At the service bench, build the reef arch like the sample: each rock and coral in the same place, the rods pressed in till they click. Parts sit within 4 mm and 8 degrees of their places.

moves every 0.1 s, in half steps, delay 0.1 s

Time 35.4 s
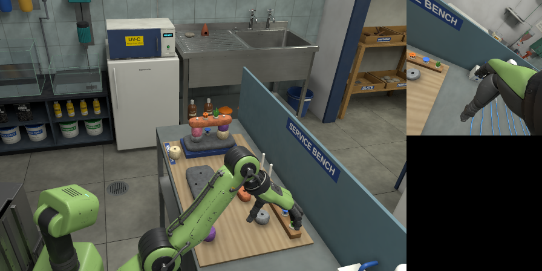C533 R555668408500600500600500502096t515488623i521606624m504606625r487607622e483668378

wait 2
Ri501500500r500489501
Ri502500500m501500500r500458494
Ri502500500m502500500r502437467
Rm502500500r503450448
Rr502479458
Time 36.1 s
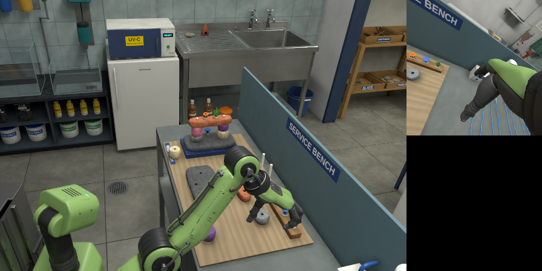C533 R555668408500600500600500502096t515488623i523605624m505606625r488550602e483668378

Rr501496480
Rr500499493
Rr500500495
R500498500r500501496
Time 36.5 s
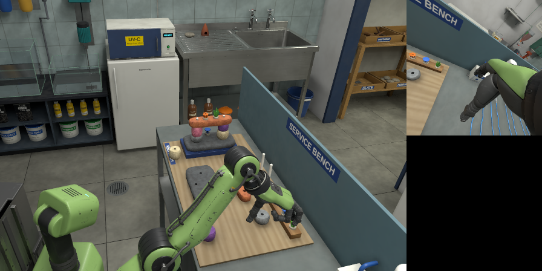C533 R555668408500600500600500502096t515488623i523606624m506606625r490539569e483668378

R500494500e500494500
R500486500e500486500
R500478500e500478500
R500472500e500472500
